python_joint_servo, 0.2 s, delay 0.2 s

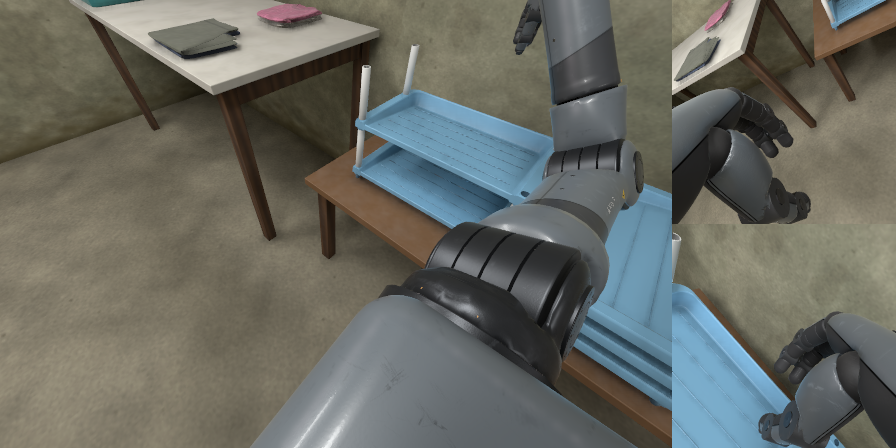R joints -25 75 73 91 43 -110 35, 214 -770 957, 0 0 -100, 21 -98 0, 42, tips 17 17 123, 26 76 125, 6 76 124, -13 41 66. L joints 61 56 -14 100 98 -99 -15, 563 179 933, 0 0 -100, -36 93 0, 47, tips 17 -15 123, 26 -78 124, 6 -79 124, -15 -78 121. Torso joints 378. Base. Head -50 50. Camera 100 -60 1129, 41 -49 -77, -77 -64 0
right.servo_j([-0.443, 1.312, 1.274, 1.591, 0.746, -1.917, 0.619])
right.gripper.move(0.042)
right.move_thumb(0.017, 0.017, 0.123)
right.move_index(0.026, 0.076, 0.125)
right.move_middle(0.006, 0.076, 0.124)
right.move_ring(-0.013, 0.041, 0.066)
left.servo_j([1.065, 0.973, -0.252, 1.744, 1.714, -1.730, -0.260])
left.gripper.move(0.047)
left.move_thumb(0.017, -0.015, 0.123)
left.move_index(0.026, -0.078, 0.124)
left.move_middle(0.006, -0.079, 0.124)
left.move_ring(-0.015, -0.078, 0.121)
torso.move(0.378)
base.move(0.000, 0.000, 0.000)
head.move(-0.873, 0.873)

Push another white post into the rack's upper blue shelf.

right.servo_j([-0.443, 1.312, 1.277, 1.593, 0.746, -1.918, 0.618])
right.move_index(0.026, 0.076, 0.124)
left.servo_j([1.064, 0.973, -0.252, 1.746, 1.713, -1.728, -0.259])
left.move_index(0.027, -0.078, 0.124)
left.move_middle(0.006, -0.080, 0.124)
left.move_ring(-0.015, -0.079, 0.121)
base.move(-0.119, 0.010, -0.179)
